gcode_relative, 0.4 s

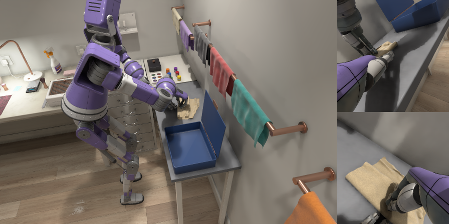R 450 76 748, -11 0 -99, 99 -10 -11, 0, tips 13 42 125, 21 49 125, 3 48 126, -12 47 122. L 323 119 696, 9 -17 -98, -82 55 -17, 28, tips 56 -104 75, 26 -140 101, 4 -153 102, -18 -145 97. Base. Camera 232 -1137 1757, 8 75 -65, 99 -16 -6

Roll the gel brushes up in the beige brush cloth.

T1 G91 G1 X-2.9 Y0.5 Z0.8 A0.0 B0.0 C0.0 S0.2
T2 G91 G1 X0.0 Y0.0 Z0.0 A0.0 B0.0 C0.0 S27.8
